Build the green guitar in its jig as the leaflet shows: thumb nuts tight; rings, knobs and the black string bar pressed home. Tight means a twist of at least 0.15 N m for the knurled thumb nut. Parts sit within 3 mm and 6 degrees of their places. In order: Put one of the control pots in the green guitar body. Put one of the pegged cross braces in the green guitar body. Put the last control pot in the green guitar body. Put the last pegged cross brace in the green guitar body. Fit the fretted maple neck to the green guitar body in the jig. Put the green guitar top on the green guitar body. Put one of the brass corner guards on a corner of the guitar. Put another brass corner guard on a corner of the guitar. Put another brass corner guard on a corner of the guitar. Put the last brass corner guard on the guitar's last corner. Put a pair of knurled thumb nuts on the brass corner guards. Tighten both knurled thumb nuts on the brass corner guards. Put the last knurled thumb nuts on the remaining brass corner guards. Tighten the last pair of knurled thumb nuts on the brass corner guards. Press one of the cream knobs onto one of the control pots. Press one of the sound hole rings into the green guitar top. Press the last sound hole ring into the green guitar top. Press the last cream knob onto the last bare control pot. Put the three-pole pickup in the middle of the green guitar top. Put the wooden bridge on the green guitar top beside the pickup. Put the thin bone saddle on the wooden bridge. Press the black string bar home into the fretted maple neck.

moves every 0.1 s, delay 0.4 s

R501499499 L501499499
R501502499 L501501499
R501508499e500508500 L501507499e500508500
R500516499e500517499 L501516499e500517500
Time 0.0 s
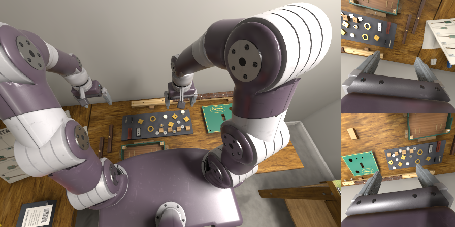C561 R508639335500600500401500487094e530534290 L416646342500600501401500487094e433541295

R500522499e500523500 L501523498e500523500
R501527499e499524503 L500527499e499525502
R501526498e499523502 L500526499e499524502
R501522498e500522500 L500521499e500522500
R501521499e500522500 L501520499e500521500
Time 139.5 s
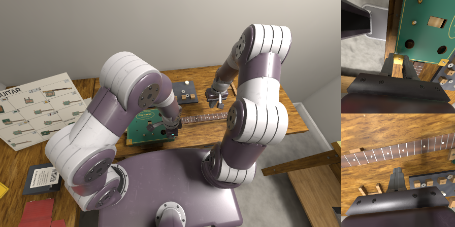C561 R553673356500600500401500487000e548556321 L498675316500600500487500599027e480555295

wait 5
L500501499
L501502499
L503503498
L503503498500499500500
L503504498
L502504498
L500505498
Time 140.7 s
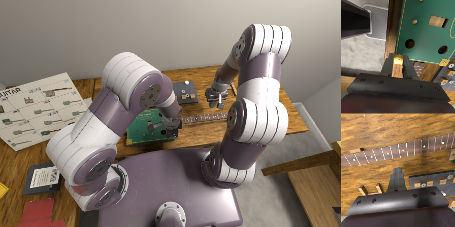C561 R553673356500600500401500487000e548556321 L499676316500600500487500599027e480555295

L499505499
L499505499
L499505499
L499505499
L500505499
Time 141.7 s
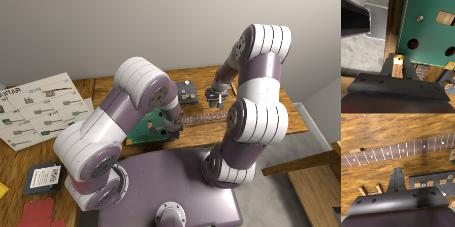C561 R553673355500600500401500487000e548556320 L500682316500600500486500599027e484560298

L499502499
L499504499
L499506499
L499499499
hold
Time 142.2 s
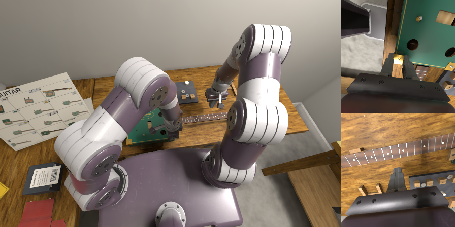C561 R553673355500600500401500487000e548556320 L500683317500600500486500599027e484561298

hold
hold
hold
hold
hold
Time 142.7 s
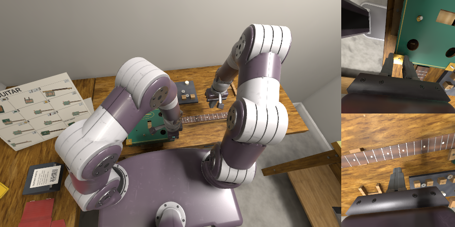C561 R553673355500600500401500487000e548556320 L500683317500600500486500599027e484561298

L499500499
L499500498
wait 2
L499500499
L499501499
L499503499
L499505499
L499499499
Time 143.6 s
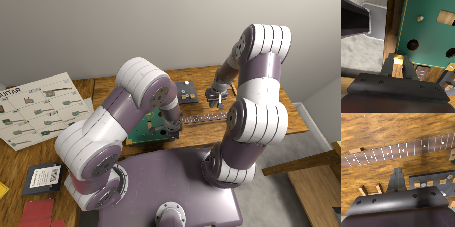C561 R553673355500600500401500487000e548556320 L500683316500600500486500599027e484561298

hold
hold
hold
hold
hold
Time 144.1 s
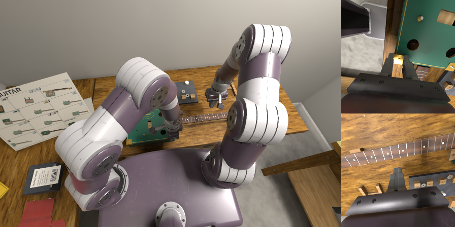C561 R553673356500600500401500487000e548556321 L500683317500600500486500599027e484561299

hold
L498500500
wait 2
L498500499
L498500498
hold
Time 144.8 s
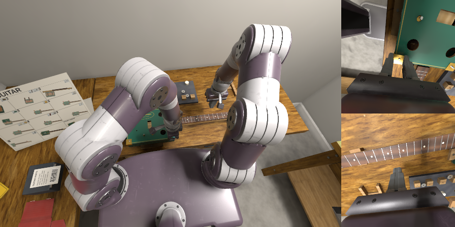C561 R552673355500600500401500487000e547556320 L500683317500600500486500599027e484561299

hold
L499500498
L500500498
hold
L500500500
L499500500
hold
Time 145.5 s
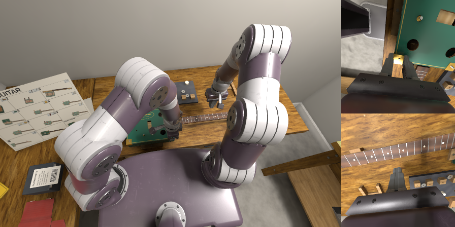C561 R552673355500600500401500487000e547556320 L500683317500600500486500599027e484561298

L498500500
L498499499
L498500499
L499502498500500500500
L499504498
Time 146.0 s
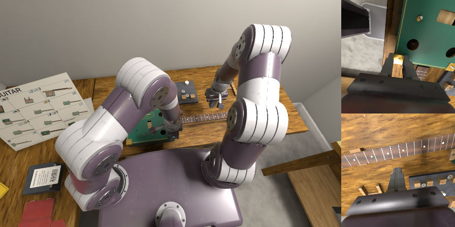C561 R553673356500600500401500487000e548556321 L500683317500600500486500599027e484561299

L499503499
hold
hold
L498500499500500500511
hold
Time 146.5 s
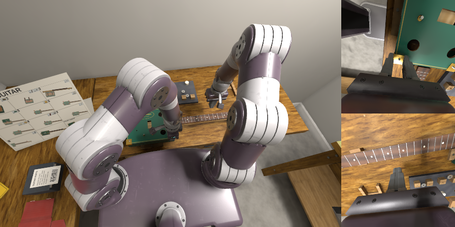C561 R552673355500600500401500487000e548556320 L500684317500600500486500599027e484562299

hold
hold
hold
hold
hold
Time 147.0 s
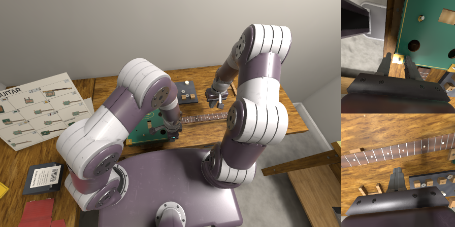C561 R553673356500600500401500487000e548556321 L500685317500600500487500599038e484562299

hold
R497499502500498500536 L499491499
R493499506500496500500 L498481500
R484500515500491500500 L492472503
R475501526500485500500 L485470507
R465502537500478500500 L474480512
R459503545501473500500 L465492517
R457504548501472500500 L461499519
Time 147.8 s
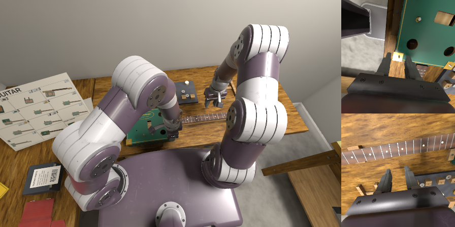C561 R551673357500600500401500483036e547557321 L499680317500600500487500599038e483559298

R458504546501473500500 L463500518
R462503541500476500500 L470500513
R468503534501479500500 L478499509
R477507525501484501500 L487499505
R484513517501489501500 L494499502
